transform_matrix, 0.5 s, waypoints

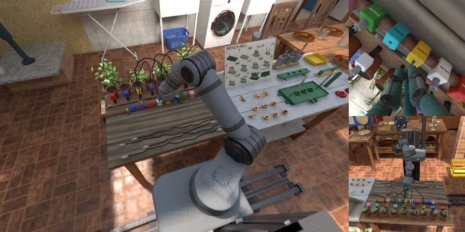R 674 -7 95, 62 -12 -77, -76 14 -64, 10. Base. Head -17 54. Camera 10 147 789, 56 -17 -81, -29 -96 0
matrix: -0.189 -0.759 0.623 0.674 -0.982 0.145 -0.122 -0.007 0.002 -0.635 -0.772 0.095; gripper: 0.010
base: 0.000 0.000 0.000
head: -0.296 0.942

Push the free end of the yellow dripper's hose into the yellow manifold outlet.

matrix: -0.188 -0.759 0.623 0.676 -0.982 0.145 -0.120 -0.007 0.001 -0.635 -0.773 0.086; gripper: 0.000
